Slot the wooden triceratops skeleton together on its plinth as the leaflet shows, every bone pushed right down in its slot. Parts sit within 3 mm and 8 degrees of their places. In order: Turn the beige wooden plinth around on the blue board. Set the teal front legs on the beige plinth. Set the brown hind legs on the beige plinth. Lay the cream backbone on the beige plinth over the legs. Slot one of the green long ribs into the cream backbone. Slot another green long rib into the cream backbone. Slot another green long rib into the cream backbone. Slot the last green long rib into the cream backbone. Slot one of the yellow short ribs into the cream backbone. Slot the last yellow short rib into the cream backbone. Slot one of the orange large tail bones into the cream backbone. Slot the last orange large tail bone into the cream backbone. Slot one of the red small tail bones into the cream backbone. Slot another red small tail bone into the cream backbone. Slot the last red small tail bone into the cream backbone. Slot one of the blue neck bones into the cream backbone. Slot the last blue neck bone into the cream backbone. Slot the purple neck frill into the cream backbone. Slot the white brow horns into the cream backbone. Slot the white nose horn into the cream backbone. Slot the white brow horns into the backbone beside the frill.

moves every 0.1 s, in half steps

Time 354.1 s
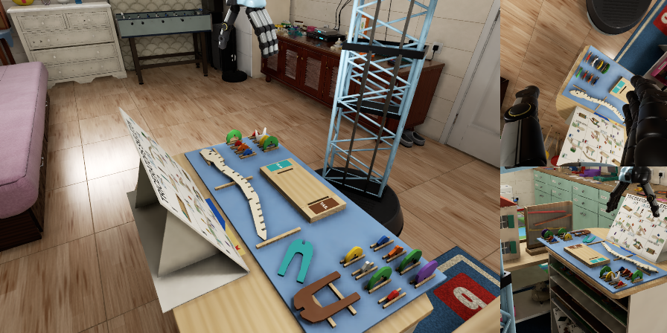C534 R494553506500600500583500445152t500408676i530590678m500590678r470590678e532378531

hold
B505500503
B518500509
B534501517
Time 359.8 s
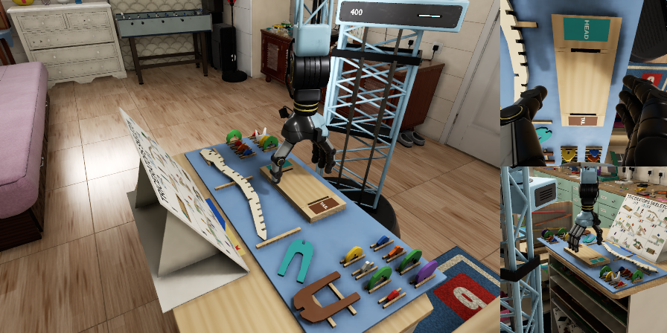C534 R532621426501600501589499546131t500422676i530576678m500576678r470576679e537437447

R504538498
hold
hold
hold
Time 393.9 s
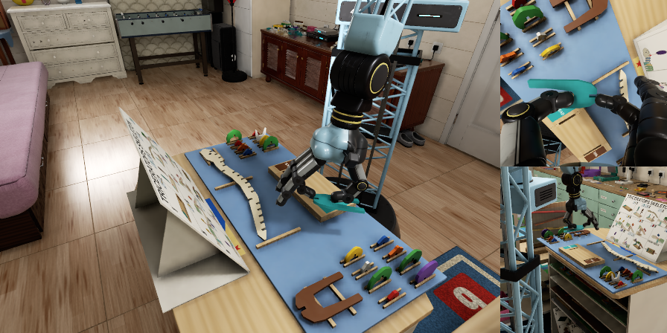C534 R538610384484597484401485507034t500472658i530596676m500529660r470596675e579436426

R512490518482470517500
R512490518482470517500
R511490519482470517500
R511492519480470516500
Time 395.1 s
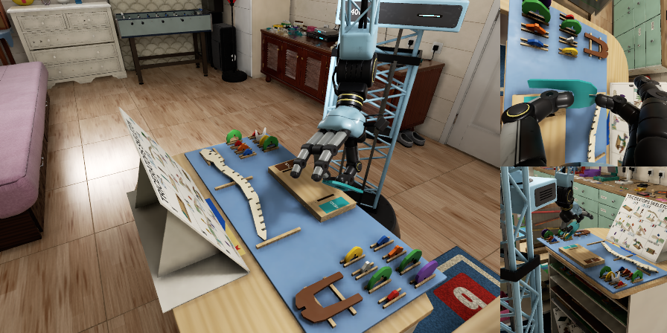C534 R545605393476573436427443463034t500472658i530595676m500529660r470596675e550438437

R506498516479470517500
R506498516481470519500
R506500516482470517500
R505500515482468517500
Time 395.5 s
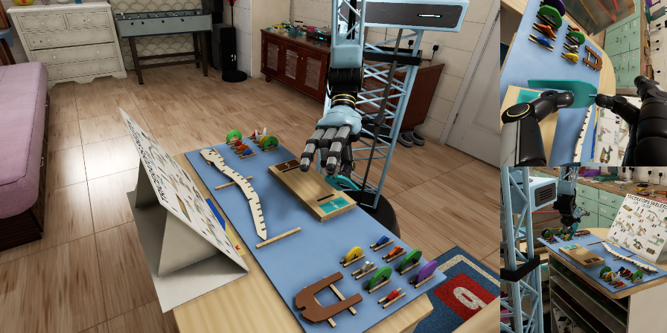C534 R547604396483562424443430456034t500472658i530595676m500529660r470596675e546446435

R505500515482468517500
R504500512482468517500
R504500512483468515500
R504500512483466515500
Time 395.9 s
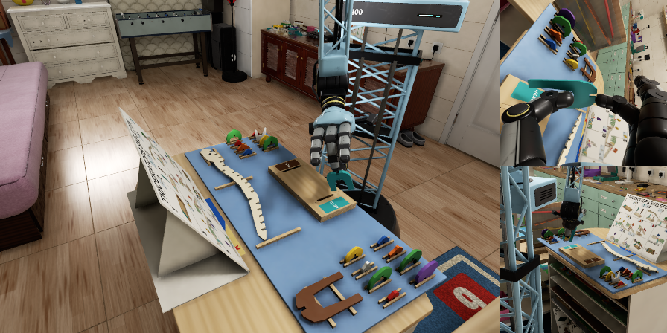C534 R549603398494551414462420454034t500472658i530595676m500529660r470596675e542454434

R503502514484466514500
R502502511484466514500
R502500508486466515500
R502500508487464513500
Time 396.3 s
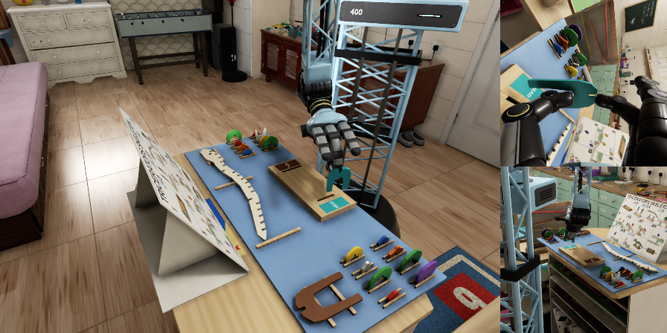C534 R550603400511543410482412456034t500472658i530595676m500529660r470596675e539461434

R502500508487464513500
R502502508488464511500
R503502507489462510500
R505504508492462509500e507520490
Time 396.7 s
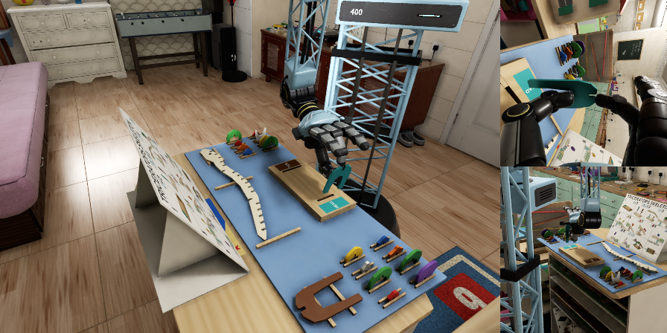C534 R551603402531538413500408461034t500472658i530595676m500529660r470596675e538465433

R503504507493466507500
R502508504496474507500
R501518503497484505500
R501524503499490502500
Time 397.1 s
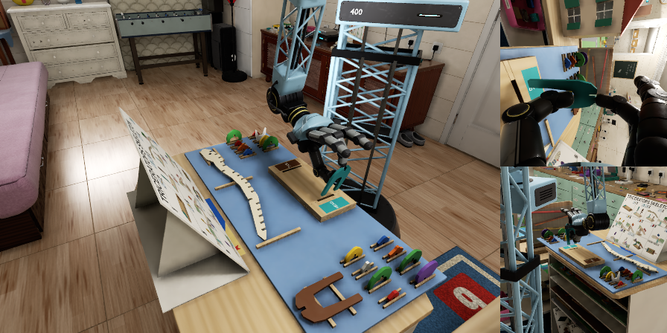C534 R552606403543537417510407464034t500472658i530595676m500529660r470596675e539469431

R502518501
hold
hold
hold
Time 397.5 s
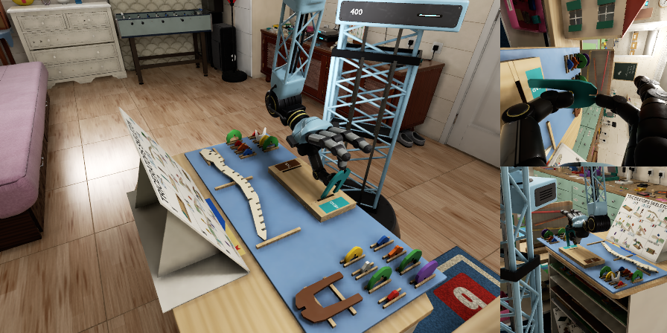C534 R552607403544536418510407464034t500472658i530595676m500529660r470596675e538471431

R500506504500502504500
R498510506500502507500
R499514509502504508500
R498512506502504508500
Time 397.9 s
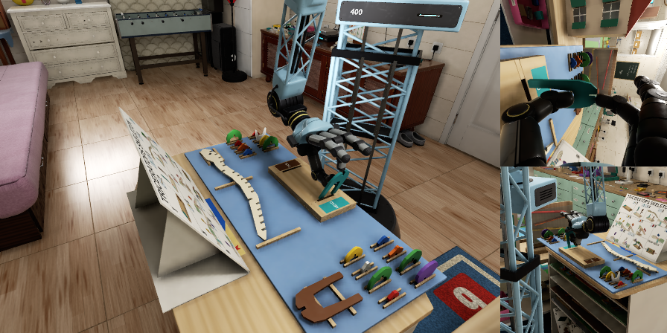C534 R551609404541539417514408464034t500472658i530595676m500529660r470596675e539472431

R498512506
R500510504
R499508502
R500504496
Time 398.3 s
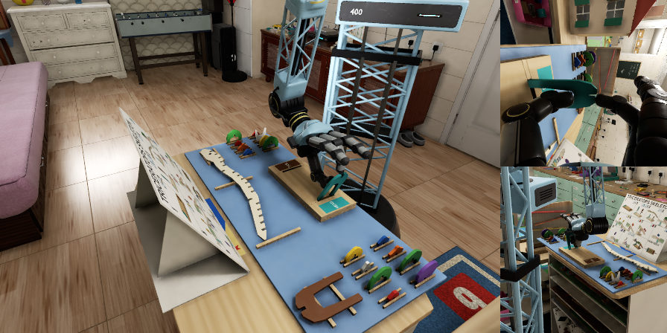C534 R551611404540539417515408463034t500472658i530595676m500529660r470596675e538473430

R502502494
R502502497497500498500
R501500503492500497500
R496500507487500494500
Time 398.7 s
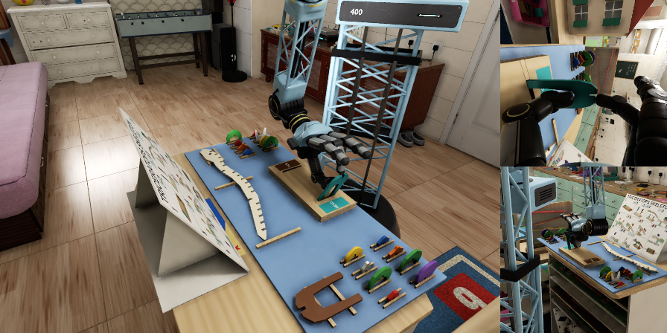C534 R552611404540537416514407466034t500472658i530595676m500529660r470596675e538475431

R493500510482500491500
R491500513479500489500
R492500516477500488500
R492500516477500488500
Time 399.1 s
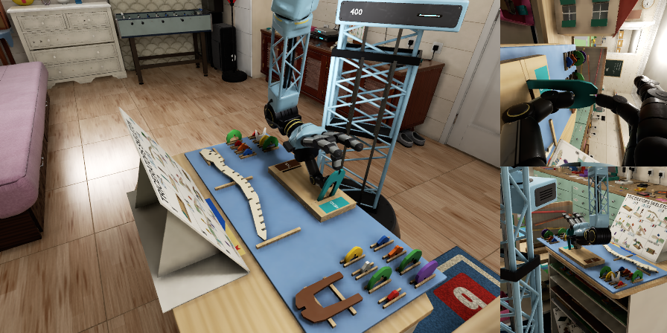C534 R550611407542522412507402479033t500473658i530595676m500530661r470596675e530484435

R493502515477500488500e449554538
R492502512479500489500e437548550
R495504508e455532540
Re478514519
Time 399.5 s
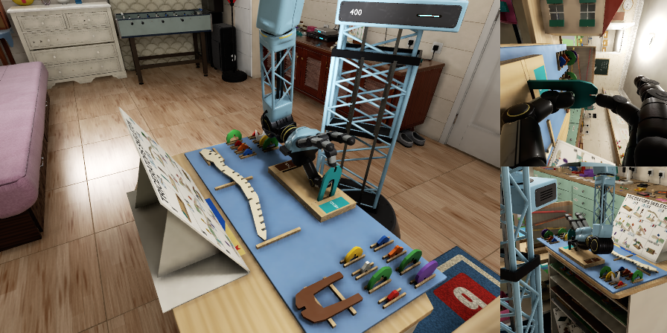C534 R549611409543509410501400490033t500473658i530595676m500530661r470596675e520492443

R499504502498500499500
R497502505
R497502505
hold
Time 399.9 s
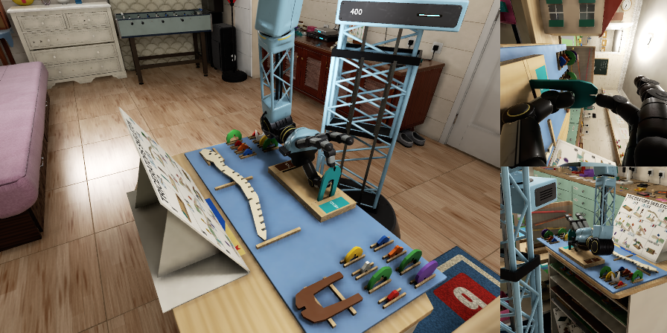C534 R549611410543508410500400491033t500473658i530595676m500530661r470596675e519493444

hold
hold
Re493498507
R499502502t500512494i500499500m500479490r500499501e486500515
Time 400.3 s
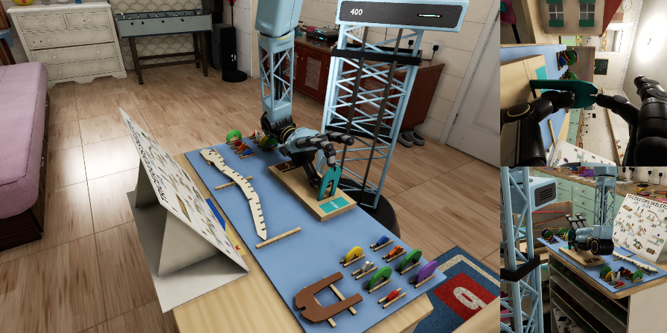C534 R549612410543508410500400491033t500473658i530595676m500530661r470596675e519493444

Rt500504498m500492497r500499500e487496513
Rt500499500i500501500m500499500r500500499
Ri500501500m500501500r500501500
Rt500498500r500501500
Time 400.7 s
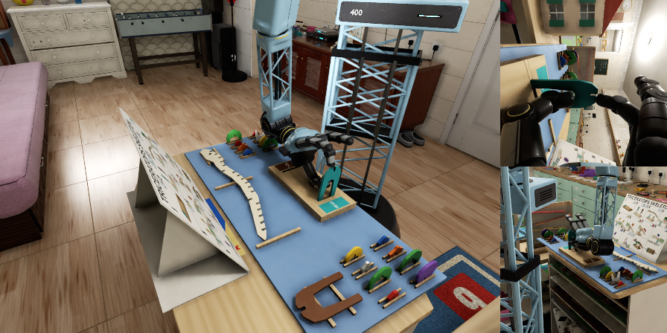C534 R548612410543509410500400491034t500473658i530596676m500531661r470596675e517493446

Rm500502500
Rt500496500m500503500
Rt500493500i500509495m500504500r500509495
Ri500517490m500502499r500519489
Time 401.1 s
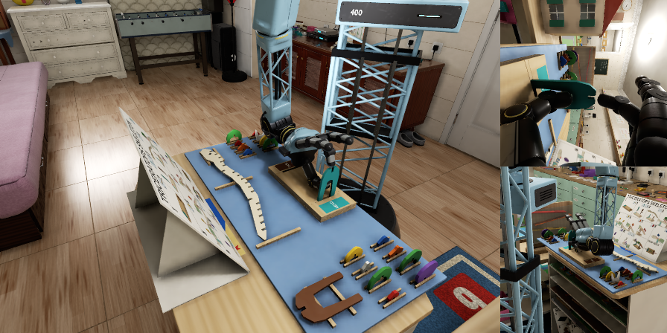C534 R548612410543509410500400491042t500468658i530600674m500534661r470600673e517493446

Ri500522486m500500499r500520488
R498498503t500497500i500517488m500500499r500518488
R491496518t500497500i500512491r500511492
R482492536t500497500i500508494r500507494
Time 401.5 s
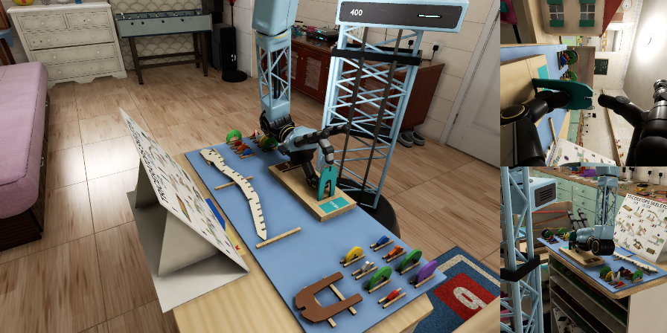C534 R547611412543509410500400491046t500464658i530621660m500534660r470621660e517493446

R474486547503504502500t500499500r500504497
R470482547507508504500i500502498
R469482533513516506500
R474482514519520508500
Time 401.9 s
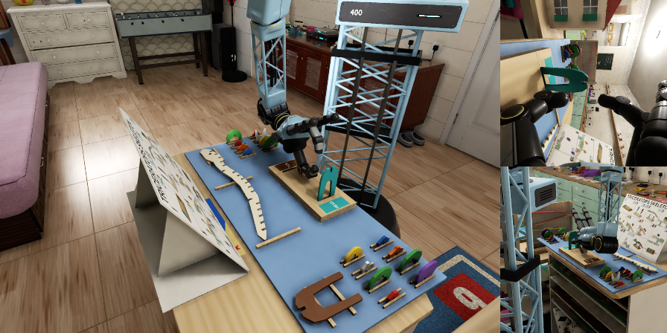C534 R541608420536516408502401484047t500463658i530624658m500534660r470624657e513488450

R479482496523526508500
R484482485525528509500
R485484476526528507500r500500499
R486486467527528506500
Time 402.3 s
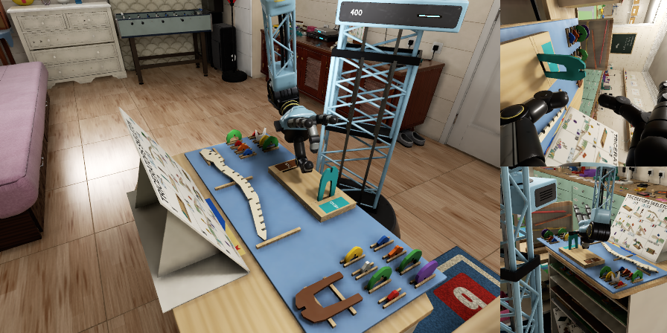C534 R537605417517533407503406467047t500463658i530624657m500534660r470623658e517474448

R485488457528528504500r500501499
R488488449529528502500
R488490445529530502500
R490492439528530501500
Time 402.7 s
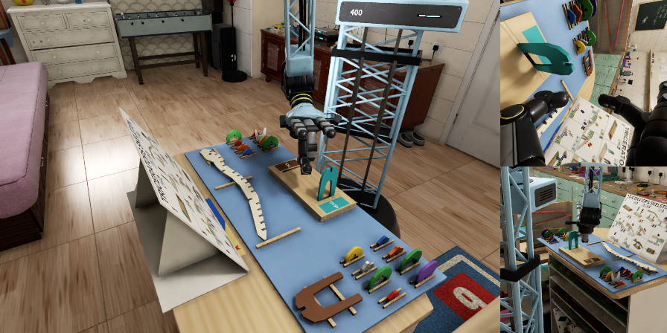C534 R534604407499551414496414449047t500464658i530624657m500534660r470625657e528457444

R490494431529530500500
R489496426530530498500
R490496420528530497500
R491500418528528497500
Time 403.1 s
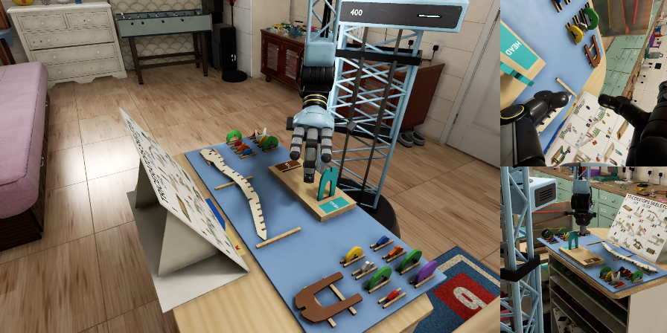C534 R531604392484566426482425437047t500464658i530624657m500534660r470625657e542444439

R491502415529528495500
R491504415529530492500
R492506414527530491500
R492510414528530490500
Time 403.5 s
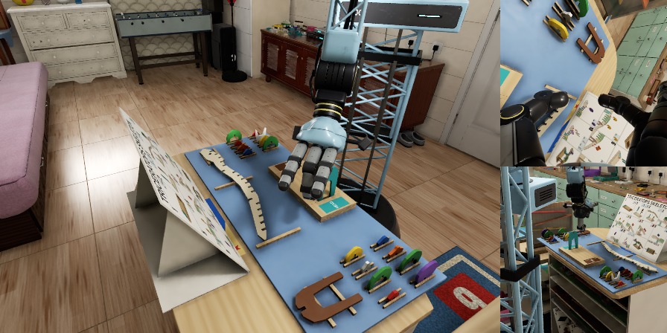C534 R529605376476579444464439429047t500464658i530624657m500534660r470625657e557437434

R493512412528528490500
R493512412526528489500
R492516416525528487500
R491518418523528486500
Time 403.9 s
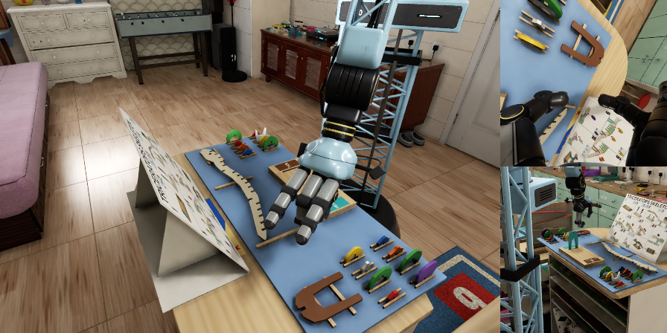C534 R527609360475590464445456429047t500464658i530624657m500534660r470625657e570440426

R491520422523528484500
R491522425523528484500
R492524431521528483500
R494526436519528481500
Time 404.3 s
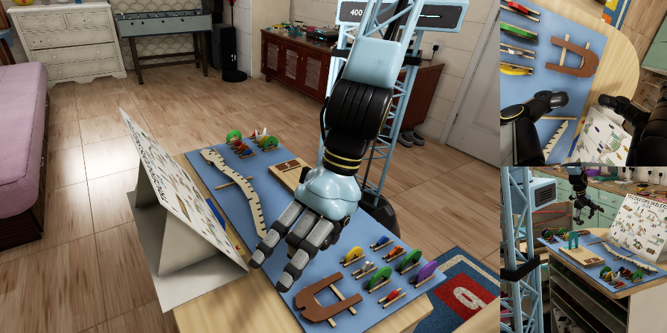C534 R525613345482597482427475437047t500464658i530624657m500534660r470625657e578454418

R491526444518528480500
R490530449518528480500
R492534454515524481500
R495540461511520483500
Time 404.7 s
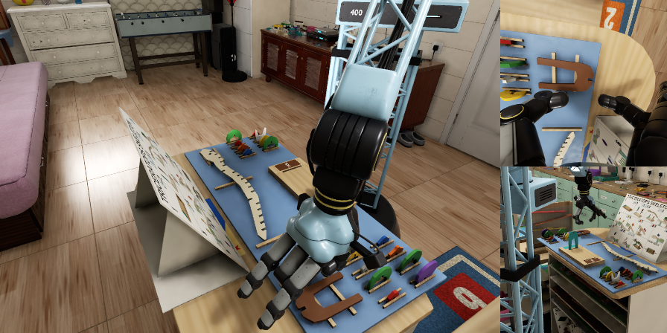C534 R524620335493600497414492449047t500464658i530624657m500534660r470625657e575473414

R493542474505514489500
R496544488
R498528496
R500512500500500500500
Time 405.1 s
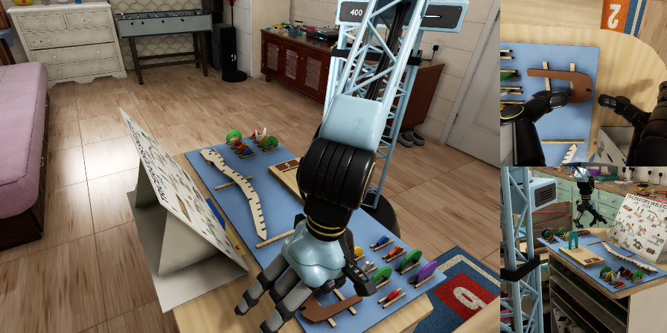C534 R524627333497600498412496453047t500464658i530624657m500534660r470625657e572486413

R498498499
hold
hold
hold
R501514503499504502500
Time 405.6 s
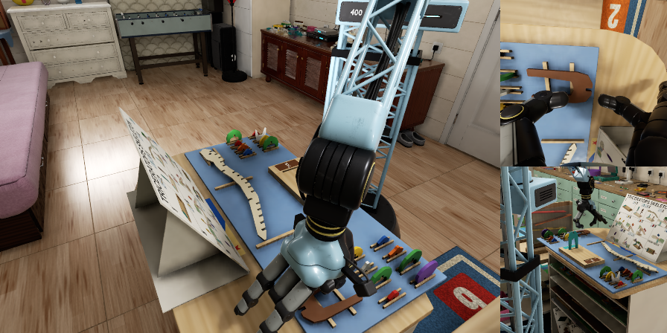C534 R523627333497600499411496454047t500464658i530624657m500534660r470625657e571486413

R501528503501506503500
R502536504
R500532500
R499526502
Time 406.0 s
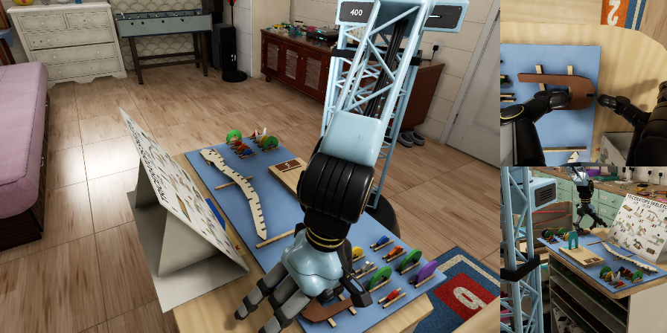C534 R523633333496600499410496456047t500464658i530624657m500534660r470625657e572492413

R499520502
hold
R500502500
hold
Rt500503500m500497500
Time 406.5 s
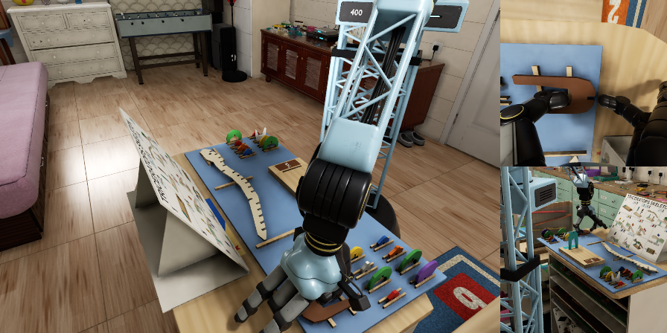C534 R523635333495600499410496456047t500464658i530624657m500534660r470625657e572494413

Rt500504500m500495500
hold
Rt500498500m500495500
Rm500495500
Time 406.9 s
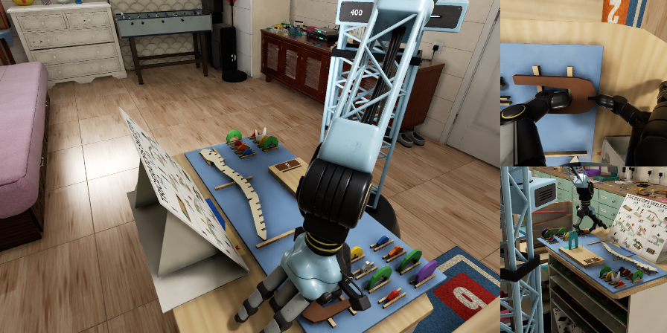C534 R524635333495600499410496456040t500465658i530624657m500529660r470625657e572494413

Rm500495500
Rm500495500
Rm500495500
Rm500495500
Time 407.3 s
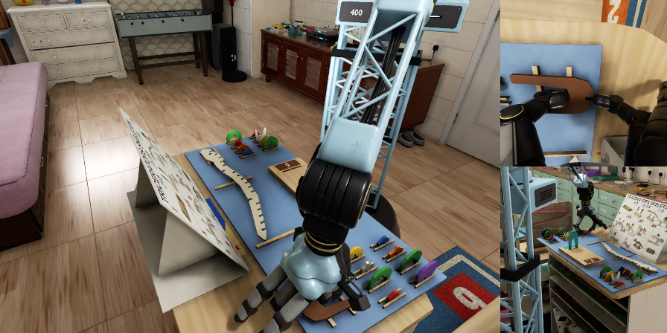C534 R523635333495600499410496456037t500463658i530624657m500523660r470625657e572494413

Rm500495500
Rm500495500
Rt500503500m500496498r500499501
Rt500510497i500495505m500488493r500494505
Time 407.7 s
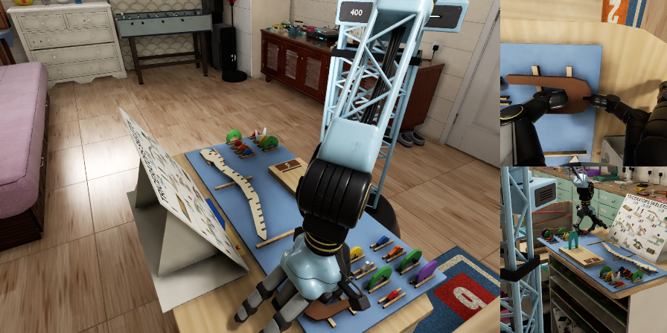C534 R523635333495600499410496456033t500463658i530624657m500519660r470625657e572494413

Rt500516495i500493506m500480488r500493506
R500494500t500517494i500493506m500478487r500492506
R500482500t500516493i500492506m500477486r500492506
R499466502i500492506r500492506
